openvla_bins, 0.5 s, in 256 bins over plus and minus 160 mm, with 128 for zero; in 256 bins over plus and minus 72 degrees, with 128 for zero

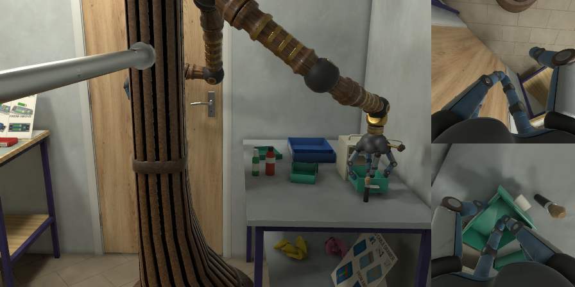R 619 131 1671, -1 96 29, -100 -2 4, 97, tips 0 -57 178, 7 0 182, 0 59 179, -6 0 182. L -410 -190 2194, 1 96 28, -1 28 -96, 150, tips 0 85 178, 8 0 181, 0 -85 179, -4 0 181. Base. Camera 1460, -1 -96 -28

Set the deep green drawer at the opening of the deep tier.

128 134 131 128 128 128 107 128 128 128 128 128 128 128 128 128 128 128 128 128 128 128 128 128 128 195 128 128 128 128 128 128 128 128 128 128 128 128 128 128 128
